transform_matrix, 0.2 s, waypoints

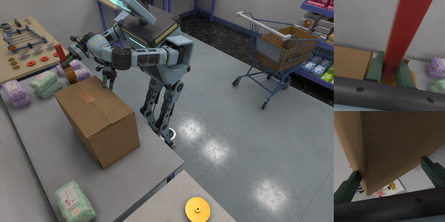R 424 46 280, 60 59 -54, -38 -39 -84, 110. L 568 -133 442, 94 -1 -34, -2 -100 -3, 22. Base. Camera 782 1013 1098, -45 -51 -73, -75 66 -1
right matrix: 0.704 -0.379 0.600 0.424 -0.710 -0.391 0.586 0.046 0.012 -0.838 -0.545 0.280; gripper: 0.110
left matrix: 0.336 -0.018 0.942 0.568 -0.033 -0.999 -0.007 -0.133 0.941 -0.029 -0.336 0.442; gripper: 0.022
base: 0.000 0.000 0.000

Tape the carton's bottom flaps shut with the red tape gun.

right matrix: 0.702 -0.404 0.587 0.424 -0.712 -0.408 0.571 0.047 0.009 -0.819 -0.574 0.275
left matrix: 0.347 -0.018 0.938 0.569 -0.033 -0.999 -0.008 -0.112 0.937 -0.028 -0.348 0.443; gripper: 0.000
